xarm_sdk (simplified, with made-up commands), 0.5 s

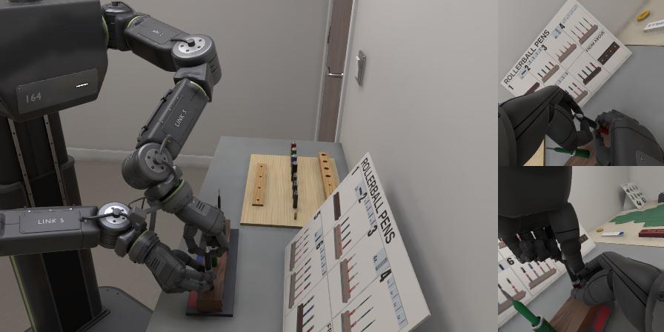R 581 -38 72, 49 69 -53, 82 -58 0, 7, tips 13 30 104, 20 49 106, 6 51 105, -9 36 47, -18 35 43. L 583 -34 118, 5 6 -100, -91 -41 -7, 2, tips 16 -27 91, 15 -46 92, 6 -38 58, -8 -35 52, -18 -34 48. Base. Camera 977 -480 616, -51 73 -46, 81 58 2
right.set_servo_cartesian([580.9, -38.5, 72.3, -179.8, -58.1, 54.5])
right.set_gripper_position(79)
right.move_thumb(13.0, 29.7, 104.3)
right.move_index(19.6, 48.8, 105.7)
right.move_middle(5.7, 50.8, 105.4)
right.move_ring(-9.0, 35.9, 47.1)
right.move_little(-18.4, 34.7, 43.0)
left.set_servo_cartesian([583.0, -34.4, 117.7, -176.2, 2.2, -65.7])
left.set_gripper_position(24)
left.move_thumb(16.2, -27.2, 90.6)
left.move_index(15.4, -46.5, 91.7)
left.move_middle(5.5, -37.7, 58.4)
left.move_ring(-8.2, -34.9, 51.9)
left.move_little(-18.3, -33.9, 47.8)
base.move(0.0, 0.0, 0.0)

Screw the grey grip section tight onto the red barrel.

right.set_servo_cartesian([579.4, -39.3, 71.9, -179.7, -58.1, 54.4])
right.set_gripper_position(0)
right.move_thumb(13.2, 45.6, 98.4)
right.move_index(17.6, 37.7, 101.7)
right.move_middle(4.4, 42.3, 101.3)
right.move_ring(-9.2, 36.1, 47.0)
right.move_little(-18.1, 34.7, 43.0)
left.set_servo_cartesian([582.9, -34.3, 117.8, -176.2, 2.2, -65.7])
left.set_gripper_position(0)
left.move_thumb(14.3, -40.6, 85.1)
left.move_index(17.4, -34.4, 85.1)
left.move_middle(5.5, -37.7, 57.7)
left.move_ring(-8.3, -34.9, 51.0)
left.move_little(-18.1, -33.9, 47.9)
base.move(0.1, 0.0, 0.0)
